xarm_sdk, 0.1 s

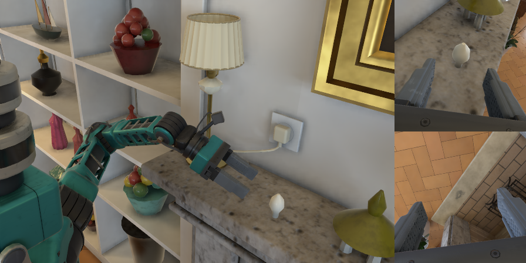R 483 -226 1116, 0 0 -100, 0 100 0, 94. L 437 279 1210, 82 -38 -44, -42 -91 0, 65. Camera 297 -349 1659, 4 89 -46, 100 -3 2
right.set_servo_cartesian([483.2, -225.5, 1116.1, 180.0, 0.0, 180.0])
right.set_gripper_position(850)
left.set_servo_cartesian([436.9, 279.2, 1210.3, 179.6, -64.1, -24.2])
left.set_gripper_position(587)

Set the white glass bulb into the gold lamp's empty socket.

right.set_servo_cartesian([483.1, -225.6, 1116.1, 180.0, 0.0, 180.0])
left.set_servo_cartesian([436.9, 279.3, 1210.3, 179.6, -64.5, -24.4])
